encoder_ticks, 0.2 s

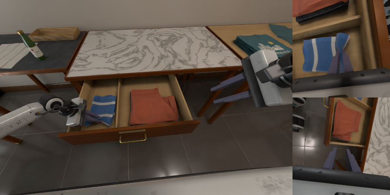R joints 68 89 -53 140 -91 77 -40, 376 -283 325, 41 18 -90, 91 1 42, 34. L joints 43 57 -66 97 -107 57 -56, 469 248 49, 18 -31 -93, -98 -2 -19, 12. Torso joints 319. Base. Head -5 52. Camera 145 -7 636, 61 -5 -79, -9 -100 0
2827,3056,1443,3644,1009,2924,1594,34,2535,2696,1300,3150,829,2698,1406,12,319,0,0,2048,1990,2639

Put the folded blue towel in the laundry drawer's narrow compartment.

2827,3056,1443,3644,1009,2924,1594,34,2542,2691,1299,3144,839,2717,1407,32,319,0,0,2048,1989,2639
